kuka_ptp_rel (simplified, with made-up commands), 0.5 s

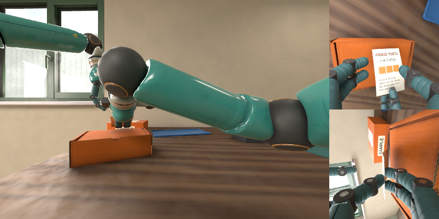R joints 93 21 -61 111 2 -88 -110, 556 144 135, 87 35 -34, -31 -13 -94, 0, tips 0 -7 145, 12 7 147, -12 6 146. L joints 114 67 -62 77 -77 91 -30, 623 211 179, 13 -27 -95, 35 -89 30, 48, tips 0 32 146, 12 -32 147, -12 -32 147. Torso joints 364. Base. Head 0 0. Camera 182 0 159, 100 0 0, 0 -100 0

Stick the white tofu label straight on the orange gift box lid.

R: PTP_REL {A1 -1.35, A2 -0.19, A3 -1.64, A4 -1.17, A5 -2.14, A6 1.43, A7 1.15}
L: PTP_REL {A1 3.11, A2 -6.90, A3 -4.61, A4 -2.93, A5 -4.58, A6 4.77, A7 3.72}
L: GRIP(12.4)
L: SET_thumb({thumb_x 0.0, thumb_y -12.2, thumb_z 0.2})
L: SET_index({index_x 0.0, index_y 9.3, index_z 0.2})
L: SET_middle({middle_x 0.0, middle_y 11.3, middle_z 0.2})
